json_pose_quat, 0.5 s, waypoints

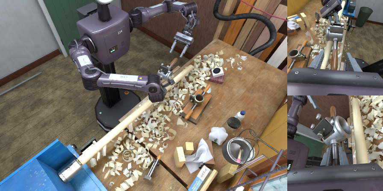R 490 9 249, -53 70 -47, 74 12 -66, 19. L 457 208 308, 13 -79 -60, -99 -17 1, 60. Camera 917 -548 1065, -41 41 -81, 71 70 0
{"right": {"position": [0.490, 0.009, 0.249], "rotation": [0.514, -0.664, -0.543, -0.020], "gripper": 0.019}, "left": {"position": [0.457, 0.208, 0.308], "rotation": [0.290, 0.685, -0.577, 0.339], "gripper": 0.060}}

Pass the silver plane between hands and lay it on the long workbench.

{"right": {"position": [0.491, 0.008, 0.249], "rotation": [0.520, -0.661, -0.540, -0.023], "gripper": 0.000}, "left": {"position": [0.456, 0.204, 0.307], "rotation": [0.289, 0.685, -0.577, 0.339]}}
